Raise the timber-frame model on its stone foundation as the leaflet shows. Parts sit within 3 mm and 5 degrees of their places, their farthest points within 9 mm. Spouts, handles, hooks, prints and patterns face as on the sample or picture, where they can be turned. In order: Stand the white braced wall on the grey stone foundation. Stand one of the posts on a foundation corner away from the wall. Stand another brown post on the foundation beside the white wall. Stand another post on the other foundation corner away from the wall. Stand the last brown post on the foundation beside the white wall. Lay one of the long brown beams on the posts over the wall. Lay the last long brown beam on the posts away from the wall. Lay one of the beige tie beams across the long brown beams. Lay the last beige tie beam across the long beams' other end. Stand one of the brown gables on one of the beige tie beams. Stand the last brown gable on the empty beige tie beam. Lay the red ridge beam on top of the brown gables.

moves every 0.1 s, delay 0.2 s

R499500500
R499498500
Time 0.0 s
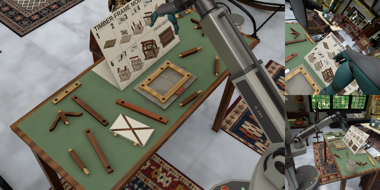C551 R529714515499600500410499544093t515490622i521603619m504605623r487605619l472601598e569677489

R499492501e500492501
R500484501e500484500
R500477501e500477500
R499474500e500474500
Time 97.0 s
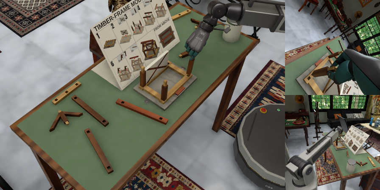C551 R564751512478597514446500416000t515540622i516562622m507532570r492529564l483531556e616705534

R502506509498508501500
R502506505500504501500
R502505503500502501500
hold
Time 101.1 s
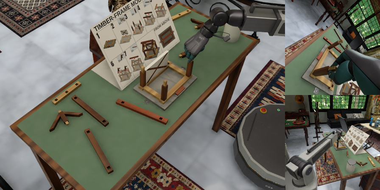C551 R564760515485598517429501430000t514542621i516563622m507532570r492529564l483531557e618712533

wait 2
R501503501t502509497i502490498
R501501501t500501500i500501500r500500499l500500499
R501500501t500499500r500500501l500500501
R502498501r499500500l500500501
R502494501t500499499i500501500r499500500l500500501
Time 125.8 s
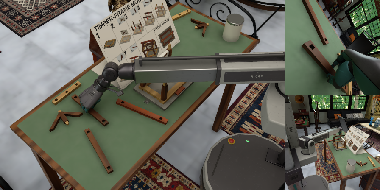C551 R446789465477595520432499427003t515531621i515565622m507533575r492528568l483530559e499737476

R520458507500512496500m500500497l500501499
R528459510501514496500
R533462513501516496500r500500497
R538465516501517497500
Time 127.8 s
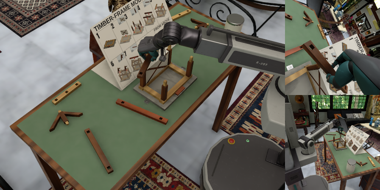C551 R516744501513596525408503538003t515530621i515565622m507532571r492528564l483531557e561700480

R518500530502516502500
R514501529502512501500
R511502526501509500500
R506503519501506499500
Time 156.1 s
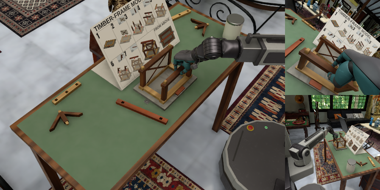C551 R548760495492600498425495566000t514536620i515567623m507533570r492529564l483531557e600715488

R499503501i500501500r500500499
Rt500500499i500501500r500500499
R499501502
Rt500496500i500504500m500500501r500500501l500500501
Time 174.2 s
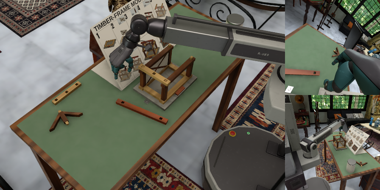C551 R477747478505600504417506444030t515514622i515582623m506536586r492531578l482532570e513703490

B542544500
B535537501
B528530501
B522523501
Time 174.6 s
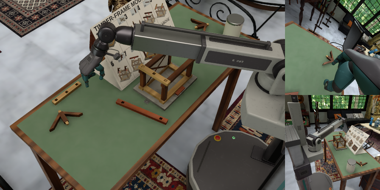C551 R450750469506600504417507444030t515514622i515582623m506536586r492531578l482532570e488704481

R498503500 B515515500
B507507500
hold
hold
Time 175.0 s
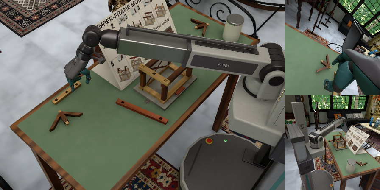C551 R440750465506600504417507444030t515514622i515582623m506536586r492531578l482532570e479704478

hold
hold
hold
hold
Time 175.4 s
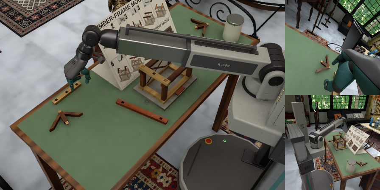C551 R440749465506600504417507444030t515514622i515582623m506536586r492531578l482532570e478704478

hold
R496504500501503499500
R493506502502507497500
R491507505502511497500
R491508508502513497500
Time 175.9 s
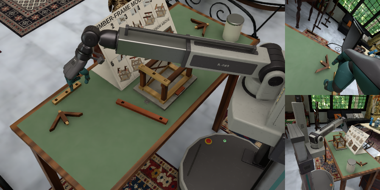C551 R439750465507600504416508446030t515514622i515582623m506536586r492531578l482532570e477704477

R491509510501516498500
R490510510501518498500
R489510511502518498500
R488511511502518499500
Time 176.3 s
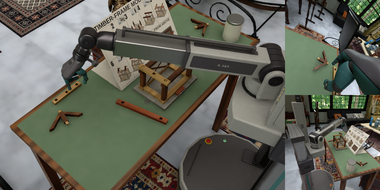C551 R436753469512599504407512465030t515514622i515582623m506536586r492531578l482532570e475706476

R489512512502518500500
R489513512502518500500
R488514512502518500500
R488514512502518501500
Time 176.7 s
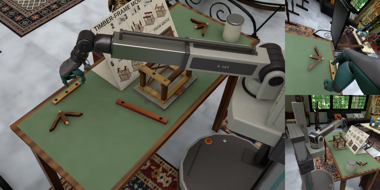C551 R432757474514599503402515490030t515514622i515582623m506536586r492531578l482532570e473709475

R488515512502518502500
R488517513502518502500
R487517513502518503500
R486518513502518503500
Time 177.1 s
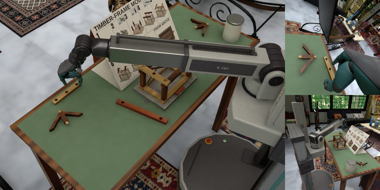C551 R428762479513599501402513517030t515514622i515582623m506536586r492531578l482532570e469714474

R486519512502518504500
R486520513502517505500
R486521513502517505500
R486523512502516505500
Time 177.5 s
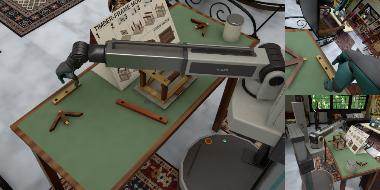C551 R423769484508600500409508542030t515514622i515582623m506536586r492531578l482532570e466722473

R487522510502514505500
R489520508502512504500
R492514505501508503500
R495509503501504502500
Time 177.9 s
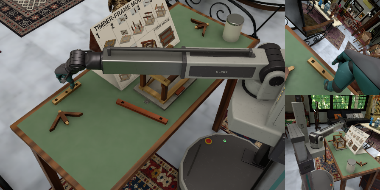C551 R417777490502600501420501560030t515514622i515582623m506536586r492531578l482532570e462730472

R498506501
hold
hold
hold
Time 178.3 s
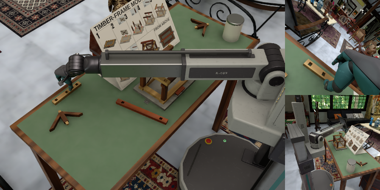C551 R416780491499600502424498565030t515514622i515582623m506536586r492531578l482532570e461733472

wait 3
R498502498
hold
R498502498
hold
hold
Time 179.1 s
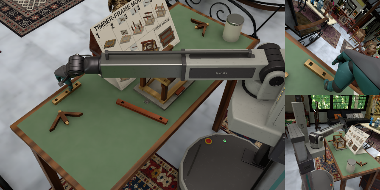C551 R416780490499600502424498565030t515514622i515582623m506536586r492531578l482532570e461732472

R498509500499500500500
R498515500t500503500i500496500
R498521500499501500500t500507500i500493500
R498523499499501500500t500510500i500490500
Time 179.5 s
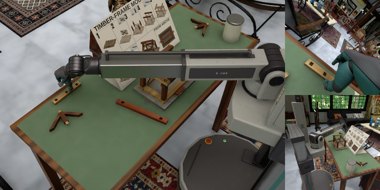C551 R416783490499600501424499565028t515515622i515580623m506536586r492531578l482532570e461735472

R498523499t500509500i500490500
R499519500i500490499
R499513500t500503500
R499509500t500505500i500495499
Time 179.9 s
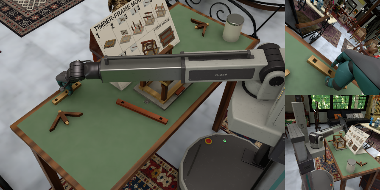C551 R415790490499600500424499565014t515524622i515569623m506536586r492531578l482532570e461742472

Rt500508500i500499500
Rt500504500i500499500
Rt499500500
Rt500502499m500499499r500500499
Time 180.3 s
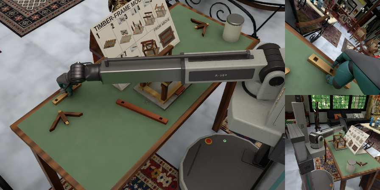C551 R415792490499600500424499565007t515529622i515566622m506536586r492531578l482532570e461743472

Rt501508497i501494499m500498496r500499496l501500497
Rt501511496i501492498l502499496
Rm500498496r500499496
Ri501491498m500498496r500499496l502499496
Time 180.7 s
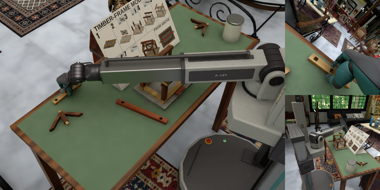C551 R415792490499600500424499565005t516531621i516565622m506535584r492530575l482532568e461743472

Rt500508498m500498496r500499496l501499496
Rm500499496r500499496
Rm500499496r500499496l501499496
R499497499m500499496r500499496
R499491499499499499500t501509497m500499496r500499496l501500497
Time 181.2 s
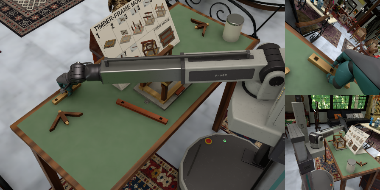C551 R415792490499600500424499565003t515531621i515565622m506533579r492529571l483530563e461743472

R500483498499497498500m500499496r500499496
R502477497499494498500m500499496r500500496l500501499
R504472494499491497500
R506471492498488495500m500500497l500501499
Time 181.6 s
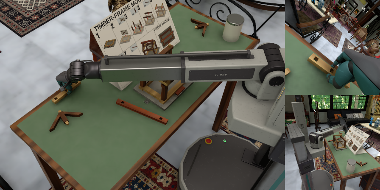C551 R416785490501600499421501562003t515531621i515565622m507532574r492528567l484530559e461736473

R507471491498484494500
R508474491498482495500m500501498r499500497l500501499
R508476491498482495500
R507477491497482496500
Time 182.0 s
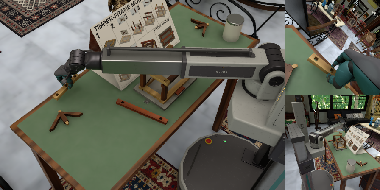C551 R419774487507600498412507547003t515531621i515565622m507532571r492528566l483531557e464724475

R506479491497482497500
R507480491498482497500
R507482490498482498500
R507483491498482498500
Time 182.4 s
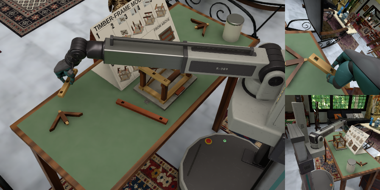C551 R423763483512599498403513522003t515531621i515565622m507533570r492528564l483531556e466714478

R506483491498481499500
R506485492498482499500
R506486491497482500500
R506487491497482501500
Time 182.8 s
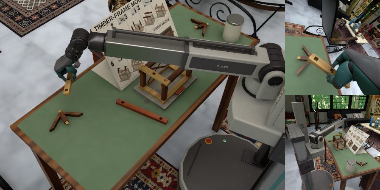C551 R427755479515599500401515492003t515531621i515565622m507533570r492528564l483531556e468707481

R506489491498482502500
R506490492498482502500
R506490492498482502500
R505490492498482503500
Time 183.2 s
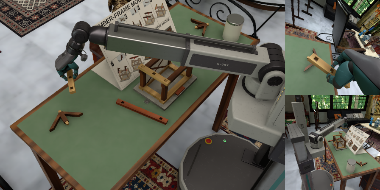C551 R430749476513599500405512470003t515531621i515565622m507533570r492528564l483531556e469703483

R505491492497482504500
R505493492497482504500
R506495493497482504500
R505496493498483505500
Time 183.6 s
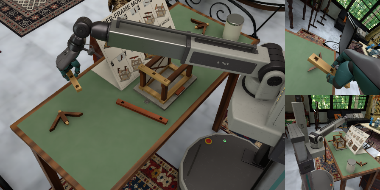C551 R432745473507600500416506446003t515531621i515565622m507533570r492528564l483531556e471700486

R504498494498486505500
R503500494498489503500
R502501496498492502500
R500502498
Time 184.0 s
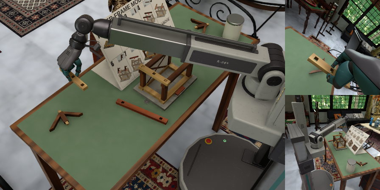C551 R435742470500600498430499428003t515531621i515565622m507533570r492528564l483531556e472700488

R499502499499498500500
hold
R498502500500500500500
hold
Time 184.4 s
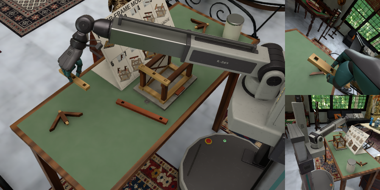C551 R435742469499600497435497424003t515531621i515565622m507533570r492528564l483531556e472700489

hold
B498497500
B494493500
B489487500
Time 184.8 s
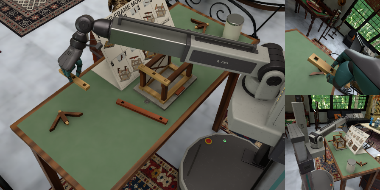C551 R435742469499600497435497424003t515531621i515565622m507533570r492528564l483531556e472700489

B485481500
B480475500
B476471500
B472466500
